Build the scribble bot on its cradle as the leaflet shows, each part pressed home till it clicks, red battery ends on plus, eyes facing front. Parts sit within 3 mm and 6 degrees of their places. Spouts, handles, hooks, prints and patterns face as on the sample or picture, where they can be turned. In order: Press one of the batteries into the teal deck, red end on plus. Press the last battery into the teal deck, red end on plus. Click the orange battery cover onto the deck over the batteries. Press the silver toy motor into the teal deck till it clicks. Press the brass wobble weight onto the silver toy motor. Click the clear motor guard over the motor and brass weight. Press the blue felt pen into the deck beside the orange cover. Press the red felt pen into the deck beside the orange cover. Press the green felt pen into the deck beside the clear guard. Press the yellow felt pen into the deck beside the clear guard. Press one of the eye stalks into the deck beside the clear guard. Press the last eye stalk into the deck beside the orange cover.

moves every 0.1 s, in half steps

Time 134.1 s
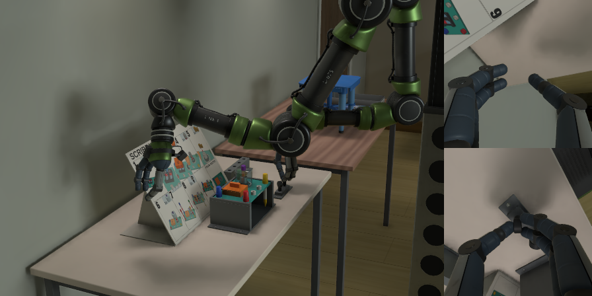C518 R545691736500600500550500414006t500487645i512511646m488510647e640629723 L442657626462592506545525414030t500524645i512477647m488477646e539620628

R504438482500488500500t500509496
R507422455501480502500
R507414427501474502500
R504418401501468502500
R498424386501468502500
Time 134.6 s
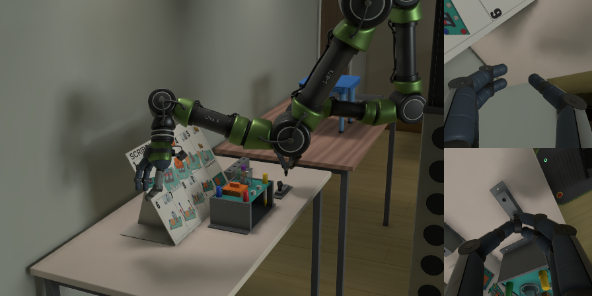C518 R545677725499600501563502422006t500488644i512511646m488510647e642629725 L442657626462592506545525414030t500524645i512477647m488477646e539620628

R486432377500468500500
R472440373500468500500
R453448375500468500500
R438456381501468502500
R422466390501468502500
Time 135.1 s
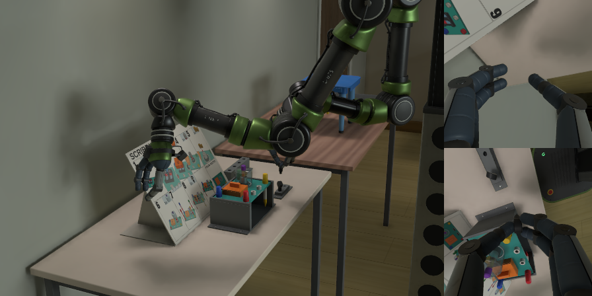C518 R538666701498600502578503438006t500488644i512511646m488510647e631630724 L442657626462592506545525414030t500524645i512477647m488477646e539620628

R413476402501466502500
R416490419499466503500
R425502436499466503500
R447512459499472503500
R468516476498480501500
